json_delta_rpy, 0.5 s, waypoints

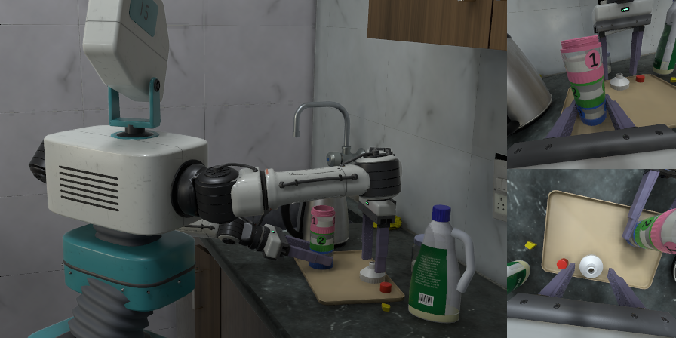R 524 -363 51, 0 0 -100, 71 71 0, 80. L 532 -221 31, 62 -73 -30, -76 -65 0, 62. Base. Camera -936 -980 657, 81 54 -23, 56 -83 1

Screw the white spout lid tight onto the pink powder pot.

{"right": {"position": {"x": -0.2, "y": 0.0, "z": -29.9}, "rotation": {"roll": 0.0, "pitch": -0.1, "yaw": 0.0}}, "left": {"position": {"x": 0.2, "y": 0.0, "z": 0.0}, "grip": 0.42}}
